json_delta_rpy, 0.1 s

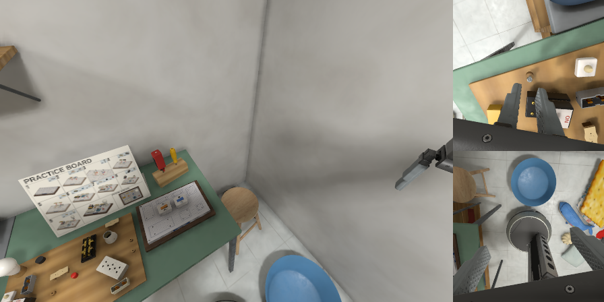R 310 -400 545, 0 0 -100, -64 -76 0, 110. L 129 745 77, 0 0 -100, 100 3 0, 21. Base. Head 1 43. Camera 132 1 834, 73 1 -69, 1 -100 0

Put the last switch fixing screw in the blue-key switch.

{"left": {"position": {"x": 0.3, "y": 0.0, "z": -7.4}}}
